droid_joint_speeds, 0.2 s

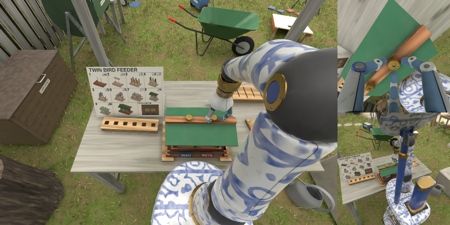R joints 5 5 -3 125 0 50 160, 394 -48 1042, 1 0 -100, -98 -20 -1, 39, tips 0 -27 147, 24 14 146, -24 14 147. Torso joints 579. Base. Head 0 54. Camera 14 151 1594, 59 0 -81, 0 -100 0

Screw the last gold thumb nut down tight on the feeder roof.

[-0.01, -0.12, 0.04, -0.11, -0.01, 0.23, -0.42, 0.72, 0.000, 0.000, 0.000, 0.000, 0.000, 0.000, 0.000, 0.000, 0.000, 0.000, 0.000, 0.000, 0.00, 0.00, 0.00]
